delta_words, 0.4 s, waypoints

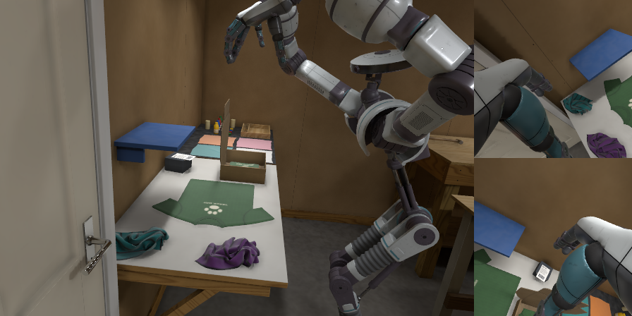R 36 -21 1519, 0 100 -1, -98 0 18, 119, tips 21 -14 152, 30 130 154, 6 130 155. L 57 28 958, 0 100 0, 98 0 -18, 119, tips 21 14 152, 30 -130 154, 6 -130 154. Base. Camera 1509, 2 32 95, 100 -7 0

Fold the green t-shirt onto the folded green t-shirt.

R right 3 up 1 tipaway 0t500500500 L right 3 up 1 tipaway 0 B552521562
